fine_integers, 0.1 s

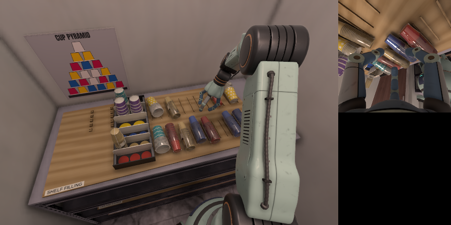R 465 -228 147, 0 37 -93, -100 2 1, 55, tips 0 -35 147, 31 18 147, -31 18 147. Base. Camera 40 177 737, 60 -28 -75, -43 -90 0
46473,-22839,14692,-19934,20424,3835,5490,0,-3489,14694,3084,1777,14677,-3104,1796,14653,0,0,0

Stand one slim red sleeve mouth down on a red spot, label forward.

46461,-26773,12695,-18219,21658,3560,5525,0,-3509,14699,3102,1785,14674,-3077,1799,14681,2,15,0
